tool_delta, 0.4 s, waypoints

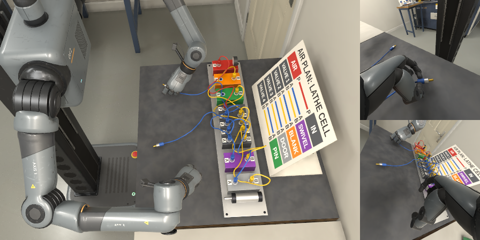R -27 1017 390, 0 100 1, 54 -1 84, 39, tips 17 8 115, 27 84 117, 6 44 75, -13 40 66. L -99 1112 867, -32 91 28, 43 -12 89, 1, tips 16 -32 107, 25 -56 109, 6 -44 65, -13 -41 58. Base. Camera 1137, -4 84 54, 100 5 0

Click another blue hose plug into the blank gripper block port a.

R501500500500500500501t500500500i500500500m500500500r500500500 L511516455501474480499t503488495i499511493m500499498r500498498 B500500500
